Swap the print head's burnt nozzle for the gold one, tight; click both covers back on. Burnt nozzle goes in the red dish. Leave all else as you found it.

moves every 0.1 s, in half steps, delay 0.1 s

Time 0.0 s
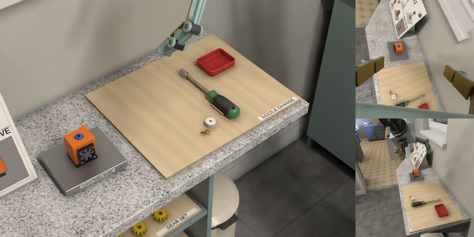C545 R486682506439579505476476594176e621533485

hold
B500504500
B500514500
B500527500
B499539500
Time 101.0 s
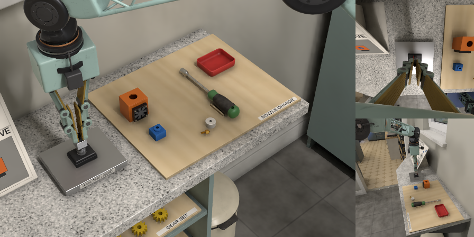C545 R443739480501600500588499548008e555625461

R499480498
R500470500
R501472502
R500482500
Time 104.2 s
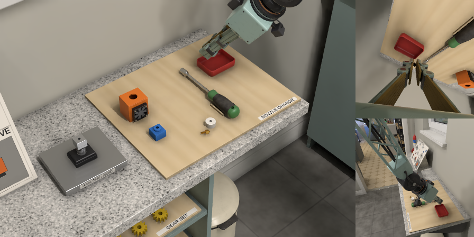C545 R521744562449579534451506413008e609573502

R516504517498514505500
hold
hold
hold
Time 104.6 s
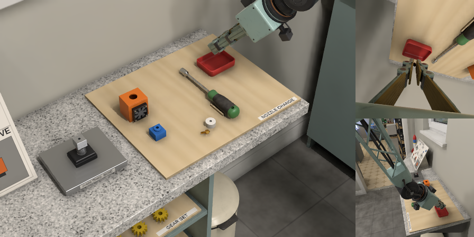C545 R525745567447576538441500419008e610574505

R498516501
R498532501500502500500
R498542501
R499538498
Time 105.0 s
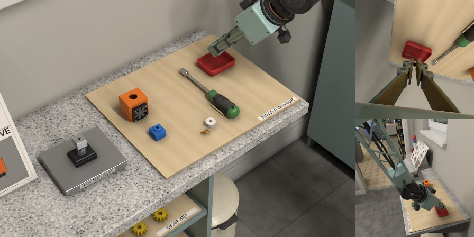C545 R525748567448576538441500420008e608576506

R502528499
R500520500
R502510499
hold
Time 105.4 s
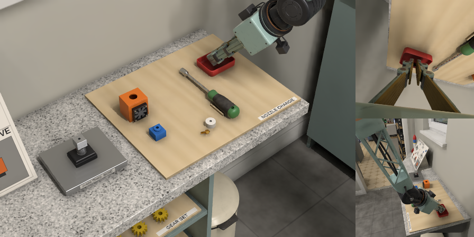C545 R525755567448576539440500420008e604581508

hold
hold
R498500501500500500510
hold
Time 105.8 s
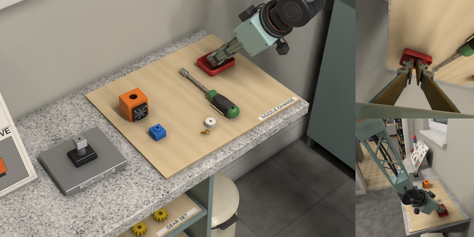C545 R525755567448576539440500420008e604581508

R500500500
hold
hold
hold
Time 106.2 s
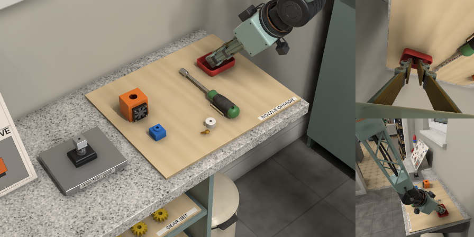C545 R525755567448576539440500420018e604581508

hold
hold
hold
R504476499
R505452491499498498505
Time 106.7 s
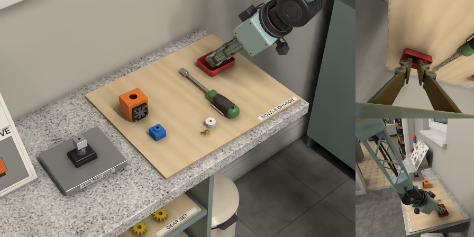C545 R525755567448576539440500420018e604581508

R502442462502484488500
R493454434503470475500
R487472413506458465500
R482488402504450462500
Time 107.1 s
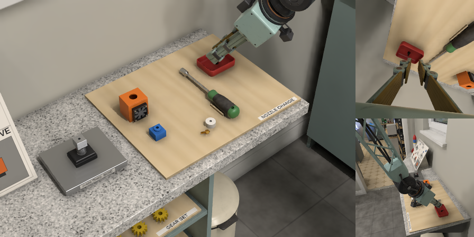C545 R525744557452581533453508412023e610572501

R478500397502446461500
R478504397502444461500
R478508395500444461500
R477512389498442462500
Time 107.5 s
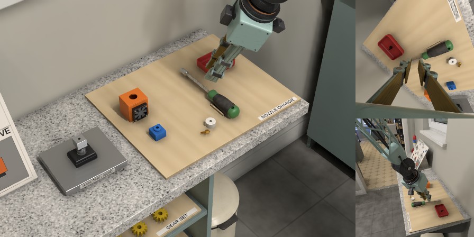C545 R521744536466592519495519402023e608568490

R480514396495442465500
R482516400493442466500
R481520404491444467500
R482520410491446471500
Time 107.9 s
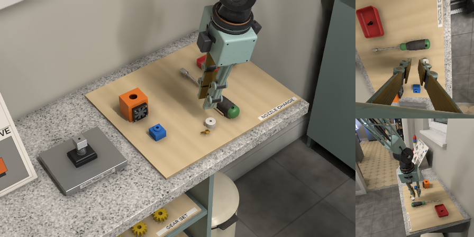C545 R517746514485599508541513410023e599571480

R485518431491458478500
R491512450491470484500
R496508474493484492500
hold
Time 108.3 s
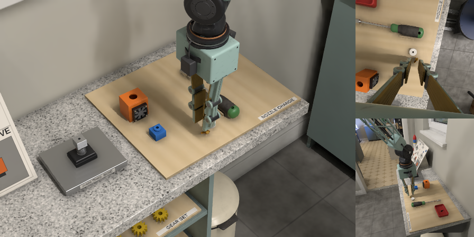C545 R514749501500600501565501424023e590577474

hold
hold
hold
hold
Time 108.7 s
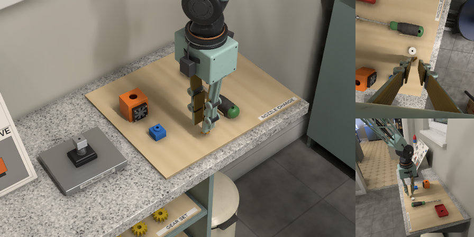C545 R514750501500600500566500425024e590578475

R500512500
R502524499
R502528499
R500524500
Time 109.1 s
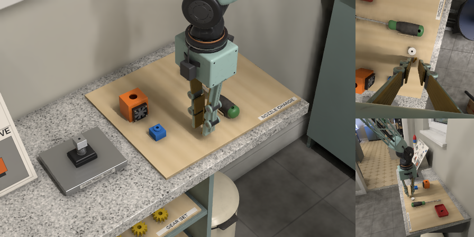C545 R514753501500600500566500425023e589579475

R500522500
R500520500
R500512500
hold
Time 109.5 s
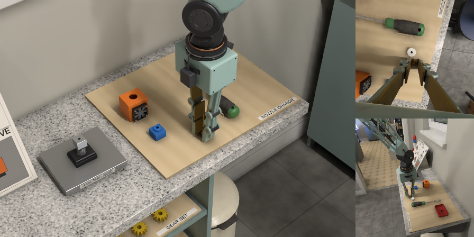C545 R514758501500600500566500425023e586582476

hold
R500500500500500500476
hold
hold
hold
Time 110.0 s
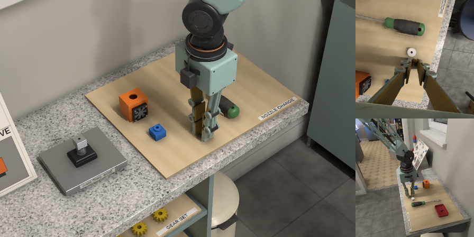C545 R514758501500600500566500425013e586583476

hold
hold
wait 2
R500480500500502500500
R497464497500504500500
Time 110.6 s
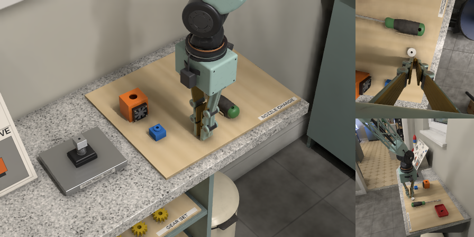C545 R514758501500600500566500425009e586583476

R487470490502516499500
R477494485501524497500
R480514487499520498500
R489520494500512500500
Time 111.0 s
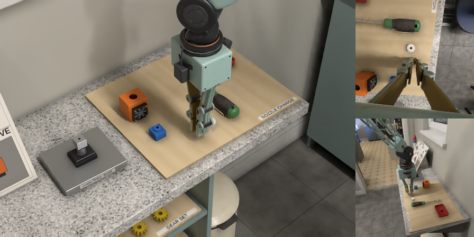C545 R511753498501600500556500417009e587581474

R497522497
R499520498
R500512500
hold
